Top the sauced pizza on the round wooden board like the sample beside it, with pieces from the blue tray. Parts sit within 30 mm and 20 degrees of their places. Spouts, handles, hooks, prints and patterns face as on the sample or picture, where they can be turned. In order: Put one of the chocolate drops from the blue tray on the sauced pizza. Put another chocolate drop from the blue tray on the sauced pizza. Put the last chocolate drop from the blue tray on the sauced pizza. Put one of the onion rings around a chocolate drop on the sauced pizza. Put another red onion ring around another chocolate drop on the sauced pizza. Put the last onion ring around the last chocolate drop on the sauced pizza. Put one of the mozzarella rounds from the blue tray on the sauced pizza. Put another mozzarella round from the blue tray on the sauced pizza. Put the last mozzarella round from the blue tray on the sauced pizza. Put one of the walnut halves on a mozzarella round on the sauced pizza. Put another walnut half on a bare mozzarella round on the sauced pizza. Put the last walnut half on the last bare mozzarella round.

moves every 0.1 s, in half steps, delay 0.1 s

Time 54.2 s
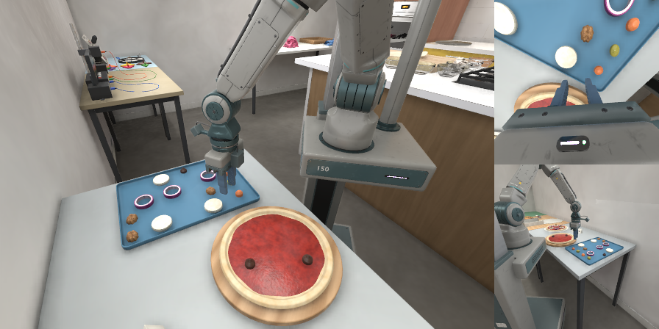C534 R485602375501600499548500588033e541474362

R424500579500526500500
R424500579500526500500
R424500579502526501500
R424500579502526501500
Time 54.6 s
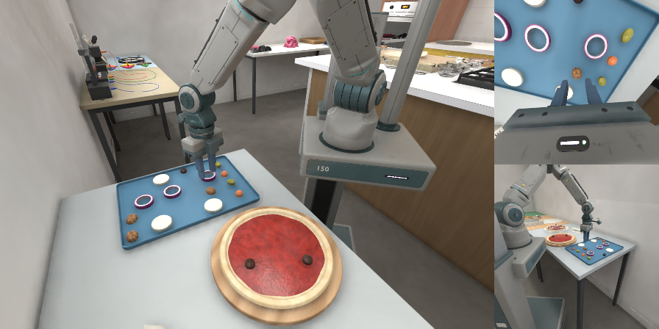C534 R469602392501600500564499577033e528480366

R424502579500526500500
R425508577499526502500
R429524572499526502500
R440540563502526501500
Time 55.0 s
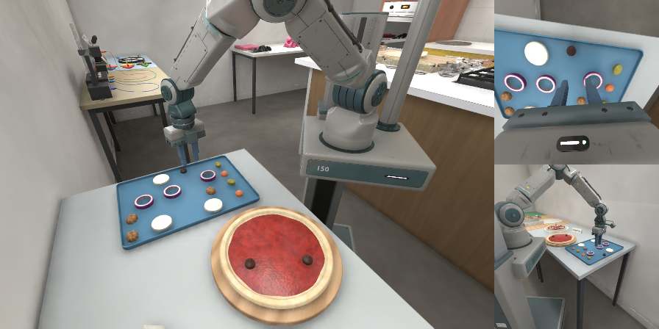C534 R452603409501600499578500562033e514489373

R460548541502526501500e453556512
R483544518500524500500e471542500
R497526505500516500500
hold
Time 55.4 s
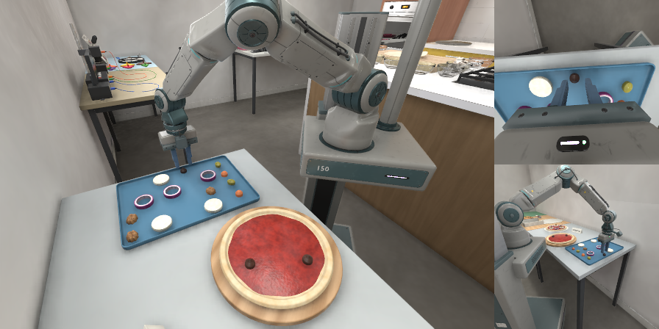C534 R445612417502600500588499547033e503500376

hold
hold
hold
R494508498501500503500
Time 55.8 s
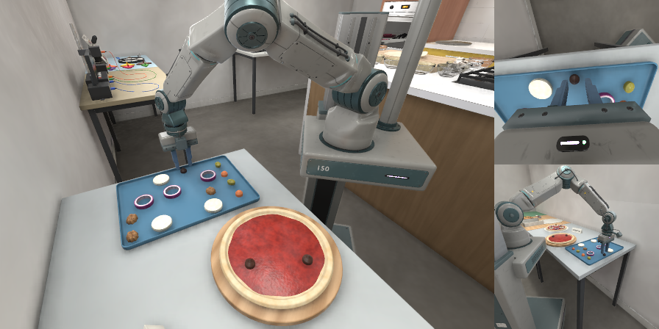C534 R445613417501600500589499546033e503501376

R492516497
R494522498
R498522499499500502500
R500516500
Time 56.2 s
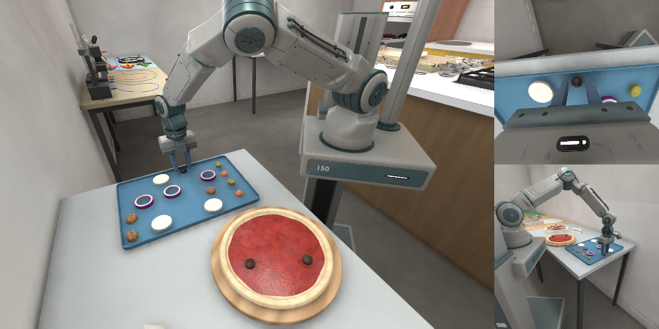C534 R444616416500600500589500546033e501503376

R500508500
hold
hold
R500500500500500500487
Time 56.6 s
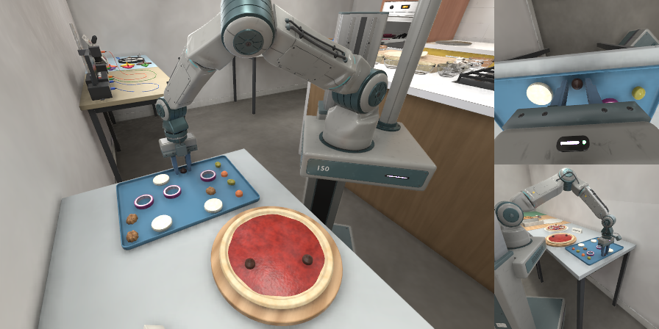C534 R444618416499600500589501546033e501504377

hold
hold
hold
R502498501
R502484501
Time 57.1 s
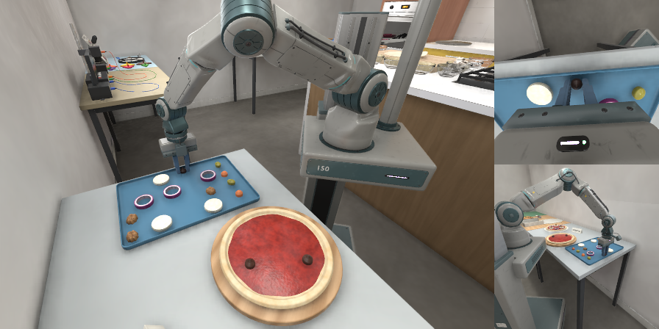C534 R444618416499600500589501546022e501504377

R503466499500498500500
R512440489500492500500
R526426476500484500500
R547436457500478500500
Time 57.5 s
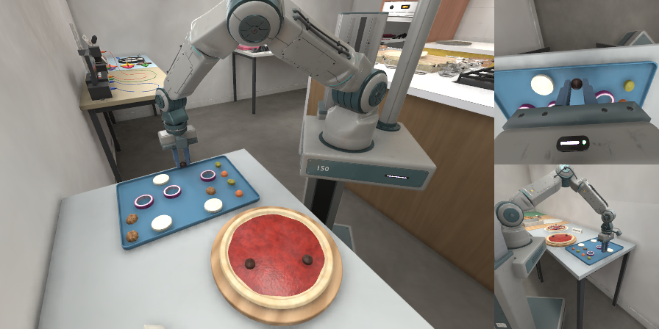C534 R446609415499600499587501549022e504499376

R564460442501478498500
R575480433501478498500e566454463
R577494429500478500500e565460465
R579500428500478500500
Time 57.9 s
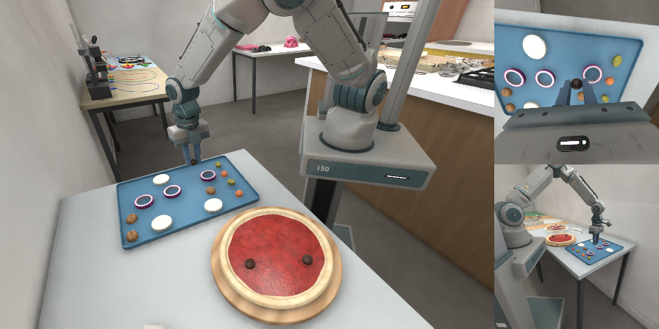C534 R460601402499600500577501563022e517486370

R577500429500478500500
R577500429500478500500
R577500429501478498500
R577500429501478498500
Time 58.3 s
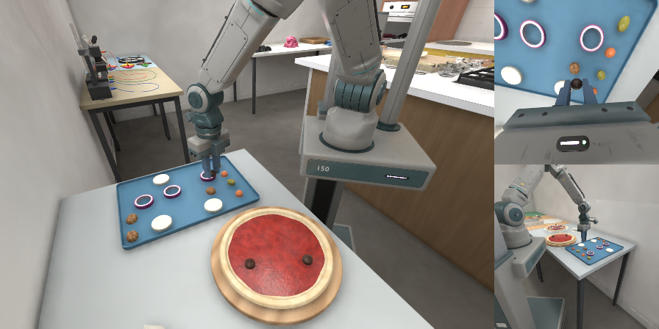C534 R477601386499600500566501575022e531478365

R579502428500476500500
R580502429500478500500
R577500429500478500500
R577500429498478499500
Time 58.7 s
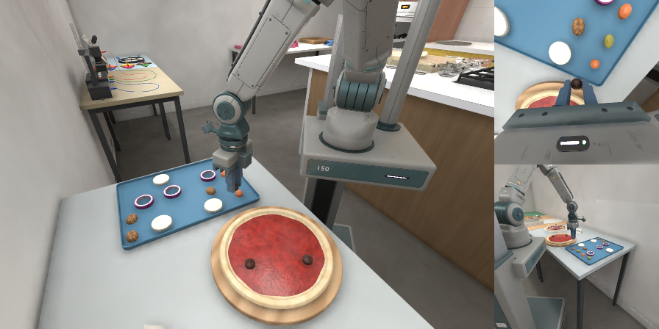C534 R494601371499600500552500585022e545472362

R577502429499478497500
R576512431501478498500e554498478
R568522435500478500500e541506475
R548530458500478500500
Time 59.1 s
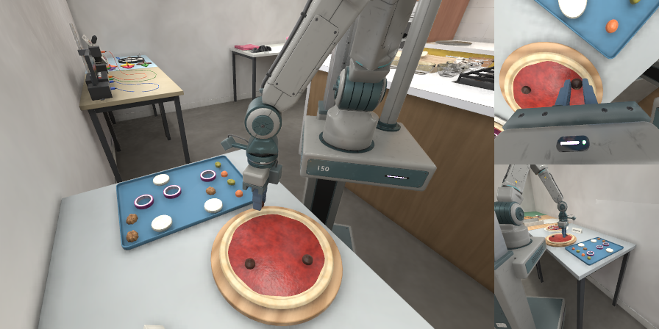C534 R510603356499600500537500593022e557470359

R525532478500478500500
R508522491
R502508497498496499500
R500500500
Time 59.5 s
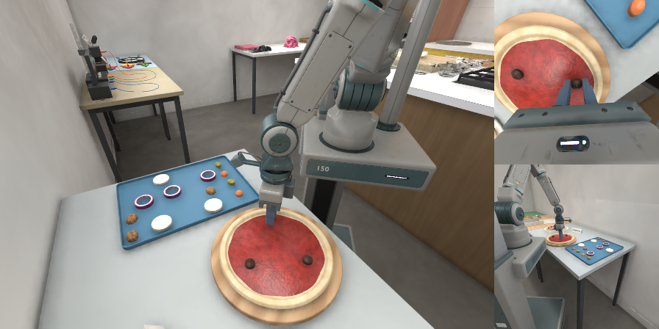C534 R515608351499600500525500597022e558472356

hold
hold
hold
R497508501
R497514501
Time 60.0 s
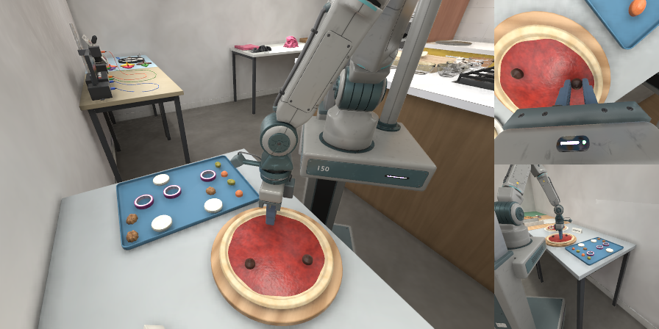C534 R515608351500600500525500597022e558472356

R500518500
R501516498
R500512500
R500508500500500500511
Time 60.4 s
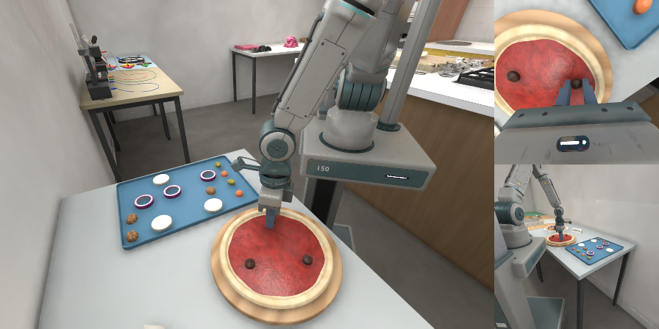C534 R515612351500600500525500597022e555474355

hold
hold
R500500500
R500498500
R500484500
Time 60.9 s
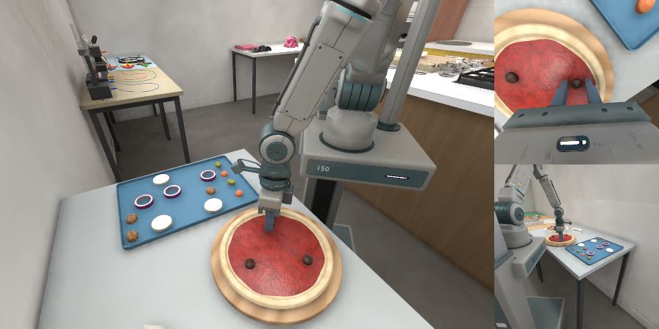C534 R515613351500600500525500597033e554475354

R497468505
R483452522
R463446543
R447460563
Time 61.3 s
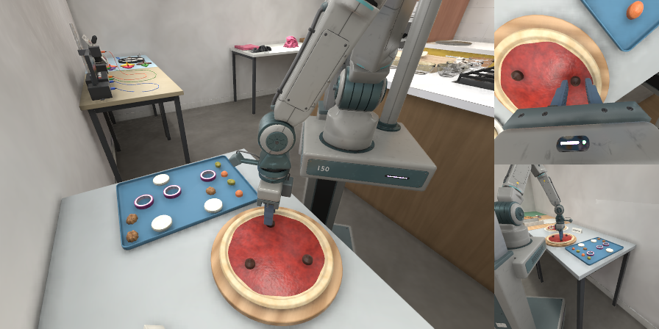C534 R514606353500600500525500597033e557471358

R436480575501500498534
R431494579
R430500581502500501500
R432500582
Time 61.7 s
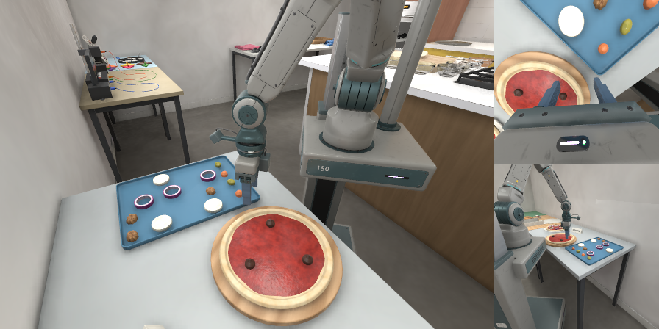C534 R501601368500600500525500597067e549468365

R432500582
R432500582
R433500580e444520522
R431502579
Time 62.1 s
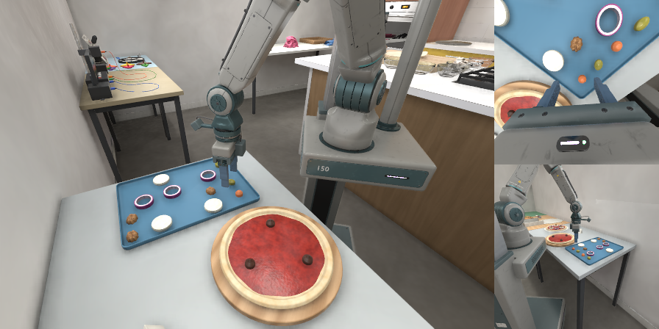C534 R486601386500600500525500597067e536471372

R432508577
R438524574
R447540563
R467546541
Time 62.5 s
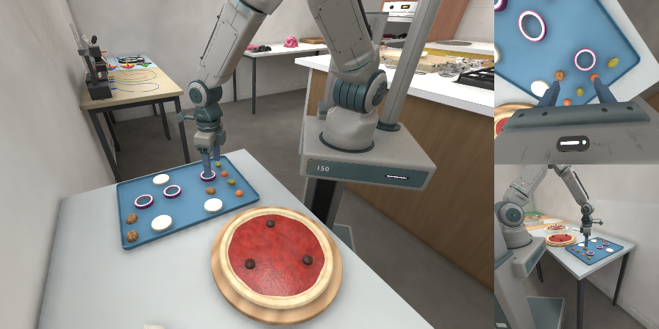C534 R472603403500600500525500597067e523477377

R485542519
R497524505
hold
hold
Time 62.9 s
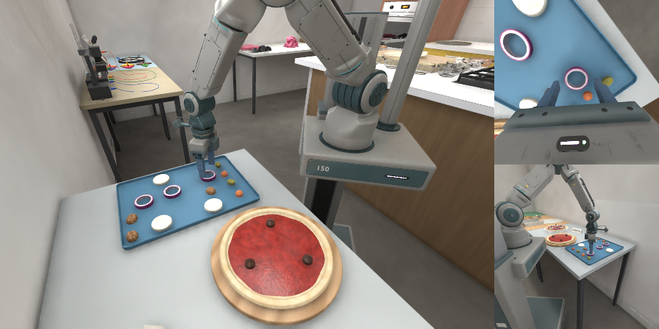C534 R467612408500600500525500597067e514483381

hold
R498512499
R498522499501500498500
R498526499
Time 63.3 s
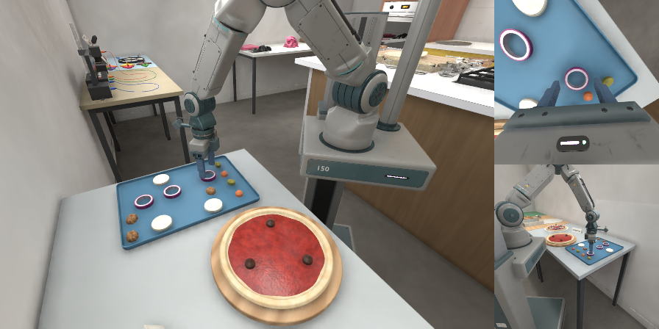C534 R467612408500600500525500597067e513484381

R500524500
R500516500
R500508500500500500483
R500504500
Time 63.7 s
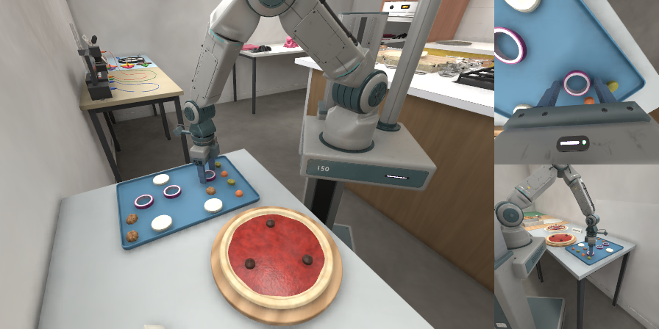C534 R467617408501600500525500597067e511487381

R500504500
R500502500500500500497
hold
hold
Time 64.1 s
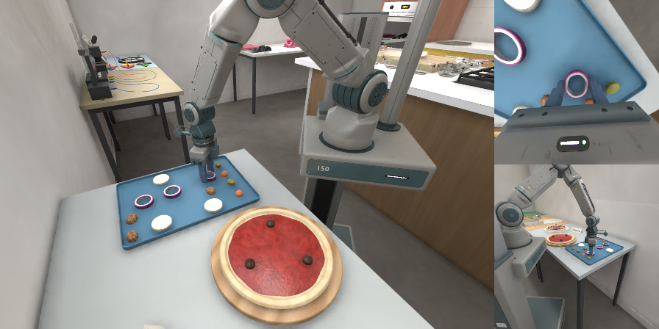C534 R467618408501600500525500597047e510487381

R502498501
R500482500
R501462498
R513438485499498502503
R528424466500496500500
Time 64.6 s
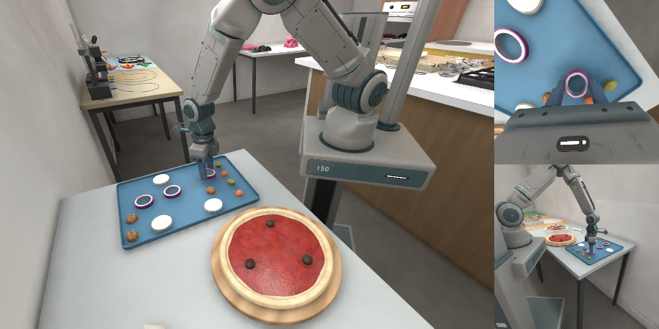C534 R467614408500600500525500597047e512485380

R547438442500494500500
R560464423500494500497
R568484415500494500500e569472460
R570496412500494500500e565482458
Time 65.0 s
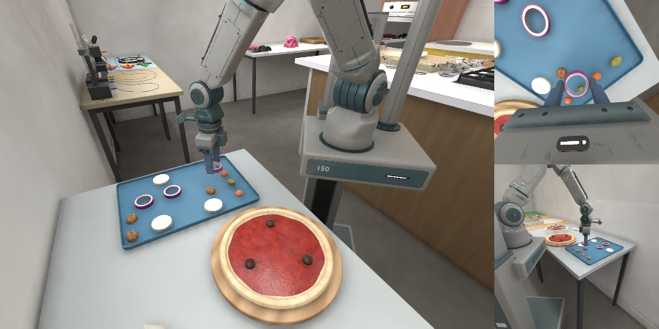C534 R476602397500600500522500598048e527474376

R571500410500496500500e563484465
R571500410501496498500
R570500412500494500500
R571502410498494499503
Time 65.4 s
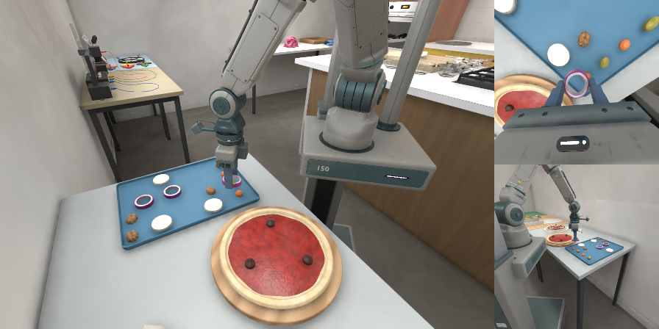C534 R491601377500600501518499598048e542470367

R570500412498494499500
R572500413500494500500
R571500410500494500500
R571500410498494499503
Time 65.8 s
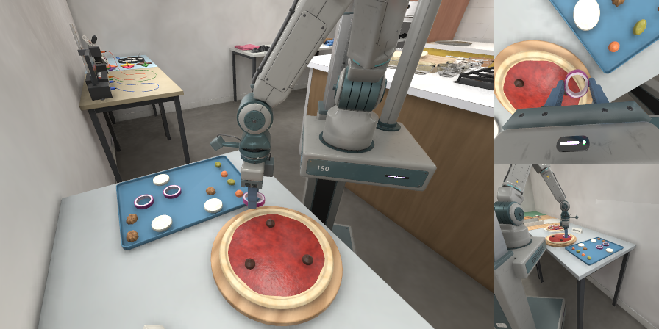C534 R506601358500600501513499599048e555469362

R570500412498494499497
R570502412498494499500
R570506412500494500500
R565512419500494500500
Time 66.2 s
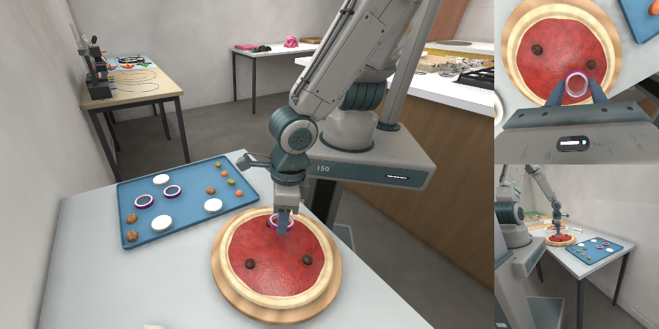C534 R522601339500600500509500600048e568470356

R548522441
R529528464498496499500
R511520483
hold
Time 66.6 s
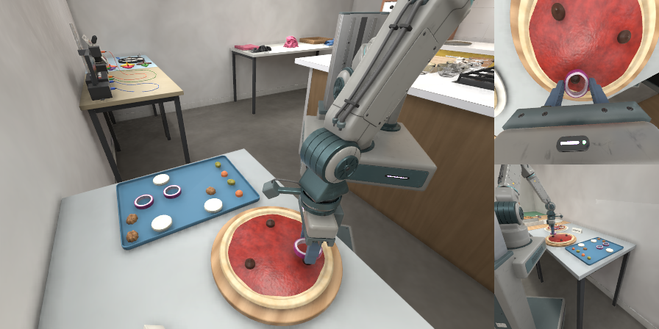C534 R533606326500600501505499600048e576474350

hold
hold
hold
R501510503500498500500
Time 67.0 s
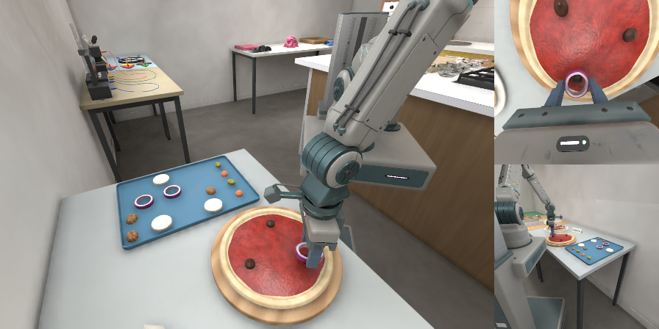C534 R533606325500600500505500600048e575474350

R501522503e496514485
R499526502
R500524500
R500518500
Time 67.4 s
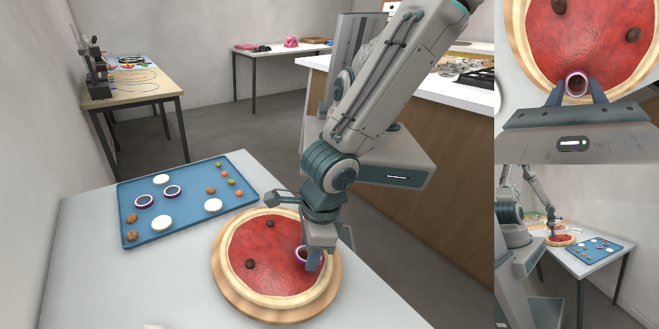C534 R533610326500600500504500600048e574477347

R500510500500500500514
hold
hold
hold
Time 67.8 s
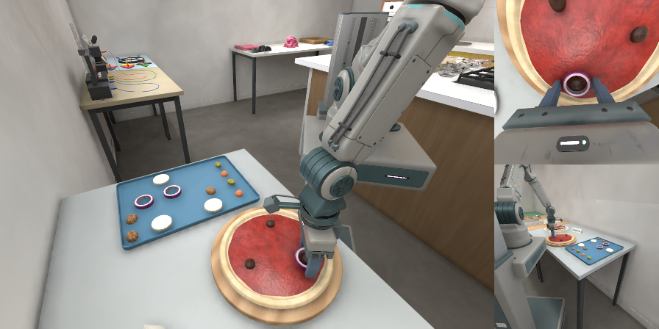C534 R533613326500600500504500600062e573478346

R500498500
R500484500
R496466502
R475450512500496500500
R447446524500494500500
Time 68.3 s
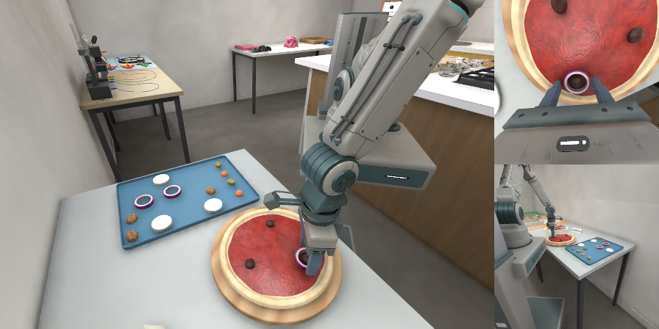C534 R533609326500600500504500600062e575476348

R423462535500492500500
R410482543501490498505
R403494545501490498500
R403498545500492500500
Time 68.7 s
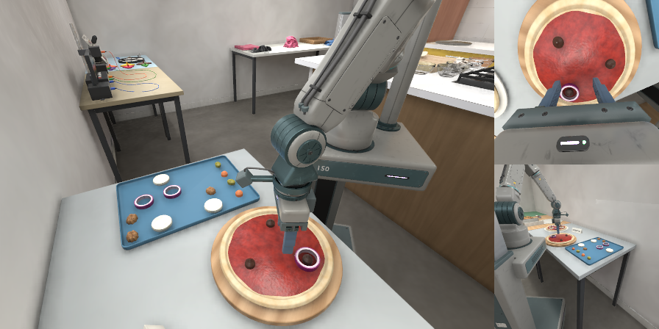C534 R518601333500600500498500600067e567472353

R405500547501492503500
R406500545502490501500
R405500544500490500500e436520505
R403502545500492500500
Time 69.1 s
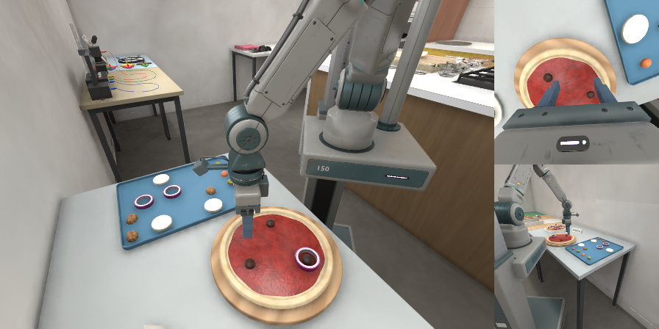C534 R497601342500600500491500600067e552474355

R403500545500492500500
R405500544500490500500
R405500544501490503500
R406500545501490503500
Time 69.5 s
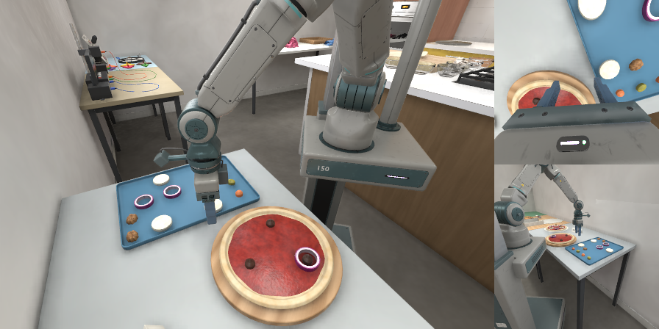C534 R476601352501600500484500599067e538480357

R406500545500492500500
R405500544500492500500
R405500544500490500500
R406500545499490502500e438544523
